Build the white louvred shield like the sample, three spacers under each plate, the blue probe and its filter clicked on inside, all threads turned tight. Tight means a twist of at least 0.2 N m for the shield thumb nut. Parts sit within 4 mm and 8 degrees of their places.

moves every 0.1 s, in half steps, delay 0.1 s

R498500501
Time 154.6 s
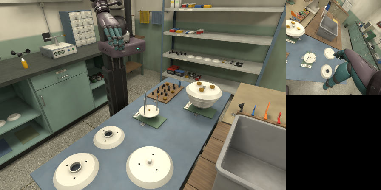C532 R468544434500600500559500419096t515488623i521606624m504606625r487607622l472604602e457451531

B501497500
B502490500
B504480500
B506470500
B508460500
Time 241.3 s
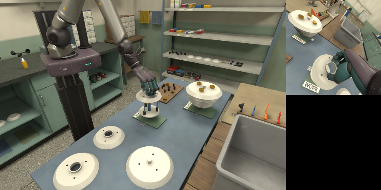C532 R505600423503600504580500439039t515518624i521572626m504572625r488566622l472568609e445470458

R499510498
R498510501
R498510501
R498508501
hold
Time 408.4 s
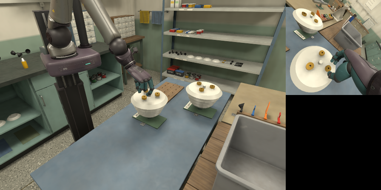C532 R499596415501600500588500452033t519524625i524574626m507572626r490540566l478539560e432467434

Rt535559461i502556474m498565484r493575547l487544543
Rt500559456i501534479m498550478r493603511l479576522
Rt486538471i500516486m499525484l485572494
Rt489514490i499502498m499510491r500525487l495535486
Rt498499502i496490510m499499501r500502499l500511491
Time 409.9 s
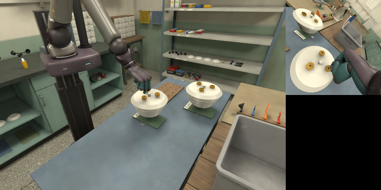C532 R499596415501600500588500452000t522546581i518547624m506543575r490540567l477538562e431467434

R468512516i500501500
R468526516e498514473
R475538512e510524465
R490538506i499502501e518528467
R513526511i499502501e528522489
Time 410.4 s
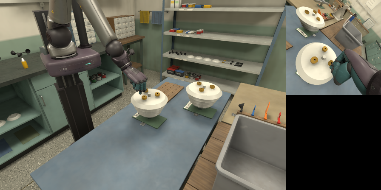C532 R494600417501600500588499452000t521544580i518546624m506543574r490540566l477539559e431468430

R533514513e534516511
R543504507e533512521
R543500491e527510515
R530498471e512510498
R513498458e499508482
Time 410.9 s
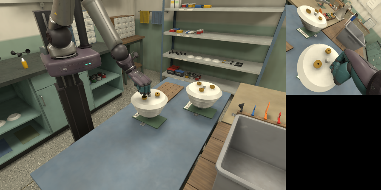C532 R500604419501600500588500452000t521544580i518545624m506543574r490540566l477539559e437472430

R489498456e484504472
R465498460i499504501e472500468
R448500481e468496472
R447500508e474492483
R462500534i501496499e488492500
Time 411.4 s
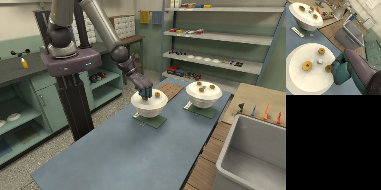C532 R498603411501600500588499452000t521544580i516552626m506543574r490540566l477539559e432472425

R479500549e503492514
R507500552e519498526
R530500545i500498499e529502530
R543498519i500501500e528506525
R541500495i500501500e524508514
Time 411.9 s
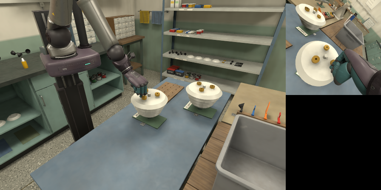C532 R496603418501600500588499452000t521544580i518545624m506543574r490540566l477539559e434471428

R528498472e512508498
R509498460e500508484
R487498457i499505502e484504472
R466498462i499506502e472500468
R449500479e468496472
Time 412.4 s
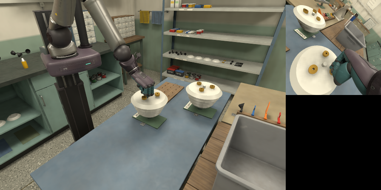C532 R503604415501600500588499452000t521544580i518548624m506543574r490540566l477539559e437473428

R447500508i500497499e472492484
R461500532e488492500
R479500549e503492514
R505500553i501494498e519496526
R530498548i500497499e529502530
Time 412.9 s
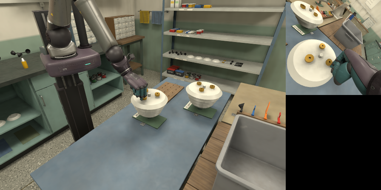C532 R493604414501600500587499451000t521544580i517547624m506543574r490540566l477539559e433471426

R541498520i500499500e528506525
R540500493i500501500e524510514
R527500471i500502501e512510498
R511498459500500500500i500502501e498508485
R487498457i500502501e484504472
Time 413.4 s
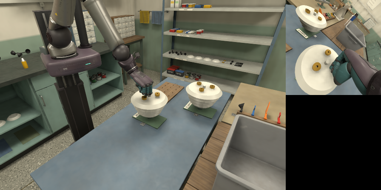C532 R501604418500600500588500452000t521544580i518544623m506543574r490540566l477539559e437473429

R467498459i499504501e472500468
R450500480i499501500e470496471
R447500508e474492483
R460500535e488492500
R477500548i500497499e500494512
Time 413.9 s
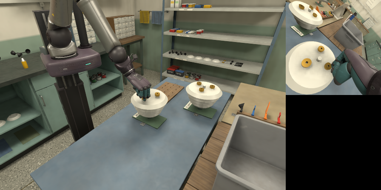C532 R497604411501600500587499452000t521544580i516552626m506543574r490540566l477539559e432472424

R490500543i500497499e506496515
Ri500499500e506498510
hold
hold
Ri500501500
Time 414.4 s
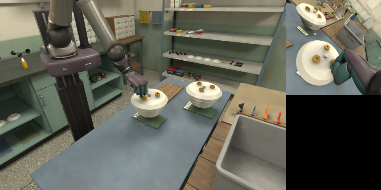C532 R494604418500600500588500452000t521544580i517547624m506543574r490540566l477539559e433472426

hold
R506498506i500499500
R520498514i500500501
R533498513
R540498502i499503501
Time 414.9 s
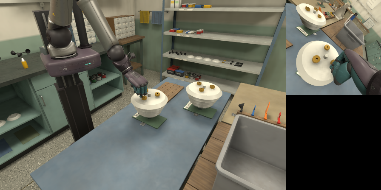C532 R495604418500600500588500452000t521544580i518545624m506543574r490540566l477539559e433472427

R536498482
R520498463
R499498454i499504501
R477498456i499505502
R457500469
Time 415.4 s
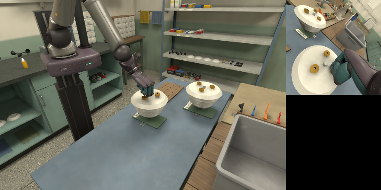C532 R502604416500600500588500453000t521544580i517548624m506543574r490540566l477539559e437473428

R446500494i500501500
R454500520i500498499
R468500541e493494504
R492500551i501494499e509496516
R517500550i501496499e523500524
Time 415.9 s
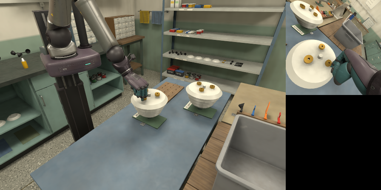C532 R494604412501600500587499451000t521544580i517551625m506543574r490540566l477539559e432472424

R539500535i500499500e531504526
R543500507e530508520
R536500482i500502501e518510508
R519498464i500502501e505508493
R498498457e490506478
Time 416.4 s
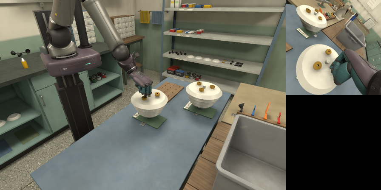C532 R501604418500600500588500452000t521544580i518545624m506543574r490540566l477539559e437473429

R478496457i499504501e478502469
R457500469i499502500e470498469
R447500496i499499500e470494476
R454500520e479492491
R470500540i500495499e494492506
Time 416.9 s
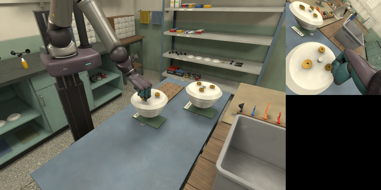C532 R498604411501600500588500452000t521544580i516555626m506543574r490540566l477539559e433473424

R484500544e503494514
Ri501490497e507498512
Ri501490497
Ri501492497
Ri500499500
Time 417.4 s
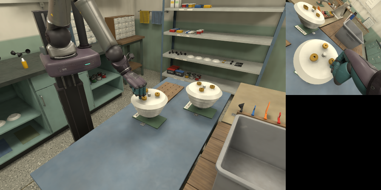C532 R494604417501600500587500452000t521544580i517547624m506543574r490540566l477539559e432472425

R497498499500500500500
R495498499
Ri500502501
hold
Ri500502501
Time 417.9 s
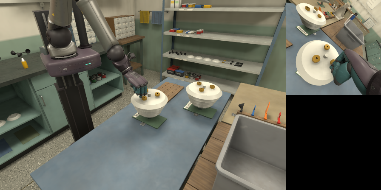C532 R494604417500600500588500452000t521544580i518546624m506543574r490540566l477539559e432472426

R506500506
R520500514
R533500513
R539498500
R535498480i499503501
R520498463
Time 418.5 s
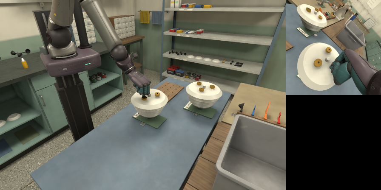C532 R500604419500600500588500452000t521544580i518546624m506543574r490540566l477539559e437473428

R505496453
R494494446
R485490446i498506502
R483484466i499502500
R489472485i499500500
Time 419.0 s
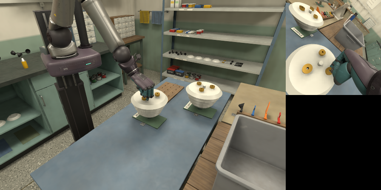C532 R501604411500600500588500452000t521544580i517549625m506543574r490540566l477539559e435474425

R495462499i500499500
R496464500
Ri500499500
hold
hold
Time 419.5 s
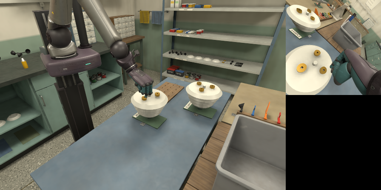C532 R500598409500600500588500452000t521544580i517549625m506543574r490540566l477539559e432469429

hold
R502498508
R508498518
R519498537
R529498555
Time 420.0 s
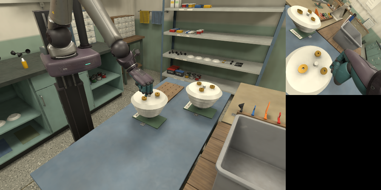C532 R502598411500600500588500452000t521544580i517547624m506543574r490540566l477539559e433469431

R537498569e538500559
R538500570e539502560
R530510557e536510539
R520522539
R506530519
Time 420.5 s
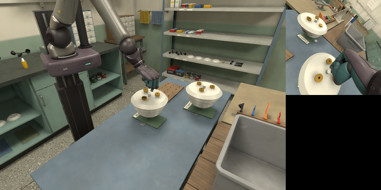C532 R509599423500600500588500452000t521544580i517547624m506543574r490540566l477539559e440470441

R506528510
R517518509
R534508515
R545502506
R543500491
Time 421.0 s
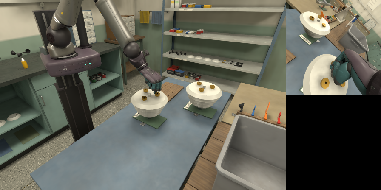C532 R513603426500600500588500452000t521544580i517546624m506543574r490540566l477539559e445474441

R529498470
R510498457
R488498454
R467498459i499503501
R449500479i500501500
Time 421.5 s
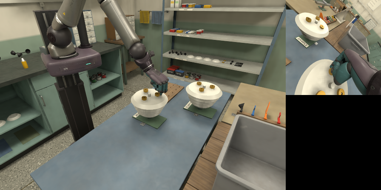C532 R519603421501600500588500452000t521544580i517551625m506543574r490540566l477539559e448476442

R446500506i500497499
R461500532
R479500549i501495499
R507500552i501495499
R529500546i500497499
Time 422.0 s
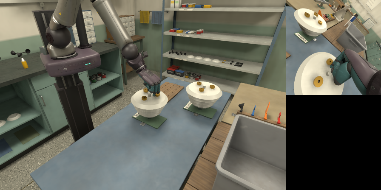C532 R510603421500600500587500451000t521544580i517547624m506543574r490540566l477539559e444474437

R542498517
R540498493i500501500
R527498471i500502501
R509498460
R487498457i500502501
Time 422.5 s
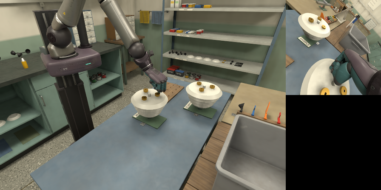C532 R519604424500600500588500452000t521544580i518544623m506543574r490540566l477539559e448475444

R465498460i499503501
R449500479i499500500e469492453
R446500506e471490466
R461500532e485492490
R479500549e500494512
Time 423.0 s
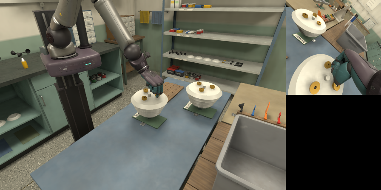C532 R512603418501600500587499451000t521544580i516554626m506543574r490540566l477539559e444475436

R506500550i501495498
R528500549i501494498
R547500533i501496498
R544500496i500500501
R527500471i500502501
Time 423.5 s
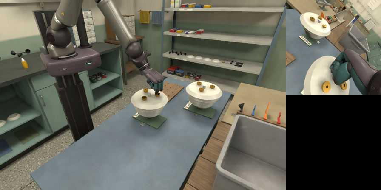C532 R516604426500600500588500452000t521544580i518544623m506543574r490540566l477539559e446475441

R508498458i499503502
R485496458
R468498461i499503501
R450500480i500499500
R447500508
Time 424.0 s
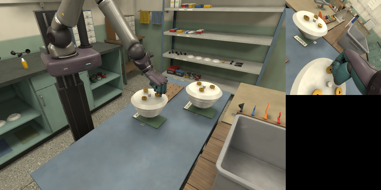C532 R516604418500600500588500452000t521544580i516553626m506543574r490540566l477539559e445476436

R459500533i501495499
R477500545i501495499
R492500542i501494498
Ri501494498
Ri501496499
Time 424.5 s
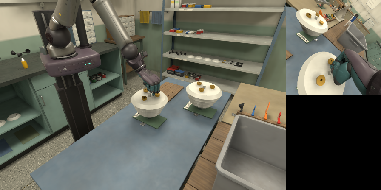C532 R510604423500600500587500452000t521544580i517546624m506543574r490540566l477539559e443474436

Ri500499500
Ri500502501
hold
hold
R510498510
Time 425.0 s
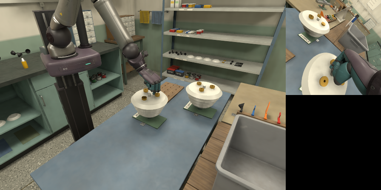C532 R511604424500600500588500452000t521544580i518547624m506543574r490540566l477539559e444474437

R525498516
R540498509
R542498492i499502501
R530498471
R511498459
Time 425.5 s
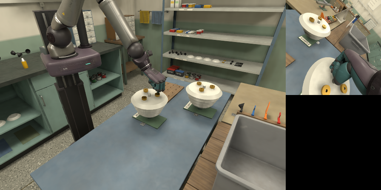C532 R517604425500600500588500452000t521544580i518545624m506543574r490540566l477539559e447475442

R486498455i499505502
R465498460
R450500480
R448500507i500497499e472492468
R462500531i500496499e484492488
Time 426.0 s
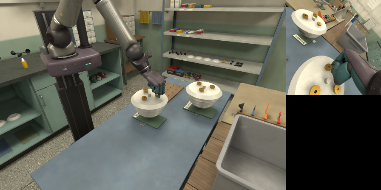C532 R514604418500600500588500452000t521544580i516554626m506543574r490540566l477539559e445476436

R478500547e498494508
R505500553i501494498e513500527
R528500549i501494498e523504535
R547498526i500497499e527510535
R544500496i499500500e526512525
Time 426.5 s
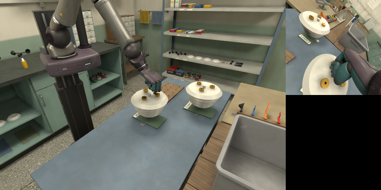C532 R513604426500600500588500452000t521544580i518545623m506543574r490540566l477539559e445475437

R527500471i500501500e515512505
R509498460i500502501e504508486
R487496457i500502501
R467496459i499504502
R449500479
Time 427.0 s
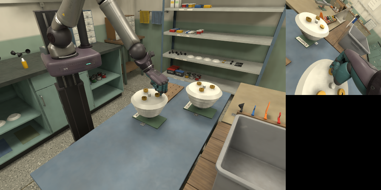C532 R519604421500600500588500452000t521544580i517550625m506543574r490540566l477539559e447476439

R446500506
R459500533i500495499
R478500547i501494498
R493500543i501494498
hold
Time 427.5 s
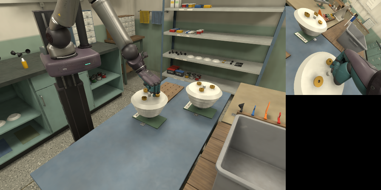C532 R510604422500600500587500451000t521544580i517547624m506543574r490540566l477539559e443475434

hold
Ri500501501
Ri500502501
hold
hold
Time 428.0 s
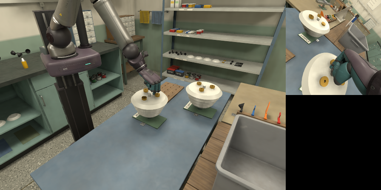C532 R511604424500600500588500452000t521544580i518547624m506543574r490540566l477539559e443474435

R510498510
R525498516
R540498509i499501500
R542498492
R530500471i499503501
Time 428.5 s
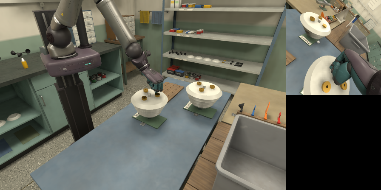C532 R516604426500600500588500452000t521544580i518546624m506543574r490540566l477539559e446475439

R510500457i499503501
R488498454i499503501
R466498457i499505501
R452498465
R453496478i500496499
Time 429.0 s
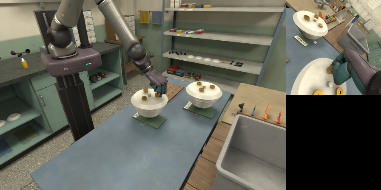C532 R516604418500600500588500452000t521544580i516553626m506543574r490540566l477539559e445476435

R466488492
R478478501
R488468502i500498499
R491462501
R495470499
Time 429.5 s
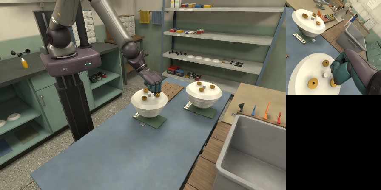C532 R511600417500600500588500452000t521544580i517548624m506543574r490540566l477539559e440472435

Ri500499500
Ri500498500
R498498501i500499500
Ri500501500
hold
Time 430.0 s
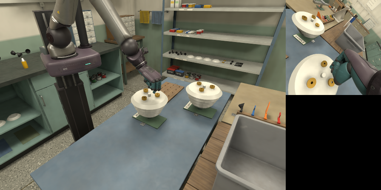C532 R511598417500600500588500452000t521544580i517547624m506543574r490540566l477539559e440471437

R492498507
R485498513i500502501
R471498530i500502501
R454498549e477486497
R439498567e473482502
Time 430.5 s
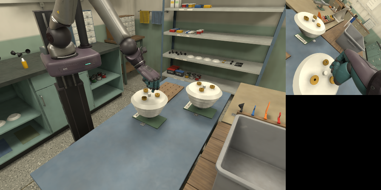C532 R509598420500600500588500452000t521544580i518547624m506543574r490540566l477539559e439470437

R430498579e473480506
R436504574e483486507
R449516559
R467526535
R482532517
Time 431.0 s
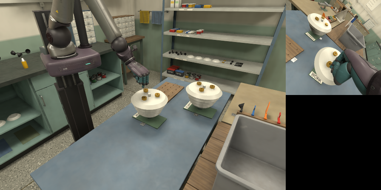C532 R497599434501600500588499452000t521544580i518548625m506543574r490540566l477539559e434467438

R502526511
R524516514
R541506511
R547500501
R537498481i499501500
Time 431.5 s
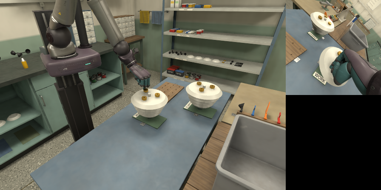C532 R500603437500600500588500452000t521544580i518546624m506543574r490540566l477539559e439471437

R522498462
R498498457
R477498456i499502501
R456498468i500501500
R447500491
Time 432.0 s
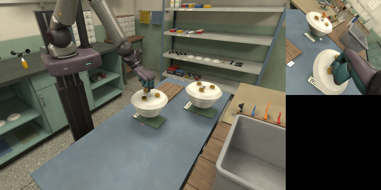C532 R503603431500600500588500452000t521544580i516553626m506543574r490540566l477539559e440472435

R454500520i500496499
R469502543i500497499
R493500552i500496499
R518500552
R539500535i500499500
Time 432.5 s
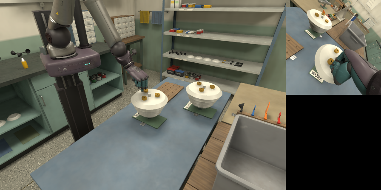C532 R496603434500600500587500451000t521544580i517546624m506543574r490540566l477539559e437470434

R542500506i499500500e519510510
R535498480i500501500
R518498462
R498498457
R477498456i499502501
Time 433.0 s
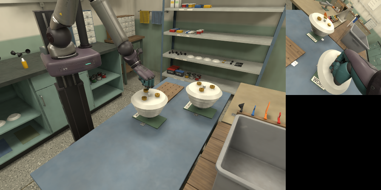C532 R504604435500600500588500452000t521544580i518544623m506543574r490540566l477539559e441472437

R456498468i499503501
R444500491i499500500
R452500521i500497499
R468500541i500496499
R492500551
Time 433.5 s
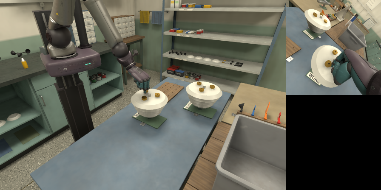C532 R497603430501600500587499451000t521544580i516556627m506543574r490540566l477539559e437471432

R517500550i501494498
R537500544i501492498
R552500535i501492498
R557500523i501492498
R550498511i501492497
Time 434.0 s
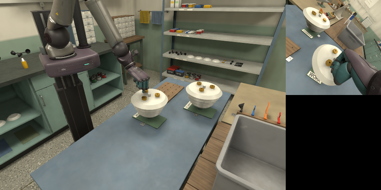C532 R498604430500600498585500448000t521544580i517548625m506543574r490540566l477539559e439471436

R533496506
R514496504
R485498511i500499500
R452500509
R448500523i501494498
